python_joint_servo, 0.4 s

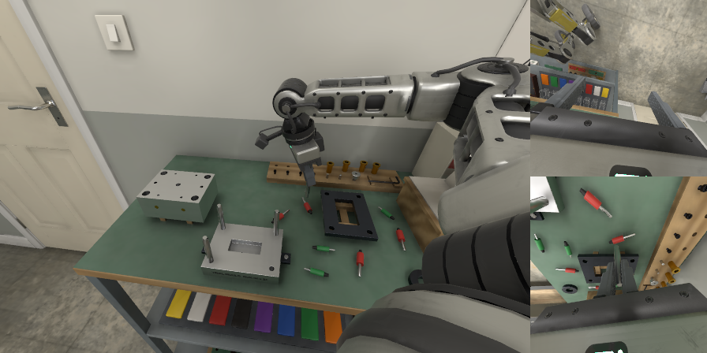R joints 118 72 -121 107 -92 99 -26, 371 -418 115, -15 -26 -95, 85 -53 1, 11. L joints 137 65 -116 123 115 -94 9, 335 259 223, 0 0 -100, 72 69 0, 110. Torso joints 392. Base. Head -40 36. Camera 107 -56 440, 62 -51 -59, -64 -77 0
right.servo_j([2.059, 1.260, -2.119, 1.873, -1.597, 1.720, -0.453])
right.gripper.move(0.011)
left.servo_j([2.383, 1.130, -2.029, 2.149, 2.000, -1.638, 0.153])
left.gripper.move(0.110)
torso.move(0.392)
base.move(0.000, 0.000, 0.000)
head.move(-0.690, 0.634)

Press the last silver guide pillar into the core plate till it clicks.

right.servo_j([2.028, 1.219, -2.062, 2.168, -1.474, 1.740, 0.008])
right.gripper.move(0.000)
left.servo_j([2.383, 1.131, -2.029, 2.149, 2.000, -1.637, 0.153])
